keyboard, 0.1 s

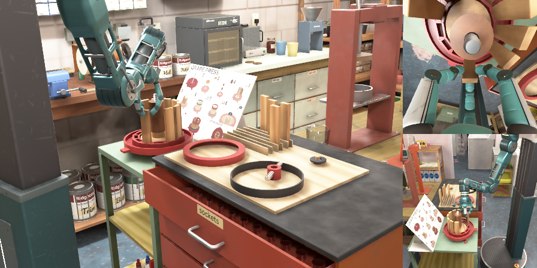R -198 391 1435, -1 100 -9, 60 -7 -80, 26, tips 0 -22 153, 18 11 153, -18 10 152. Base. Camera 481, -1 32 95, 100 4 0

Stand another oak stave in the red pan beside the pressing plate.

> d1 r16
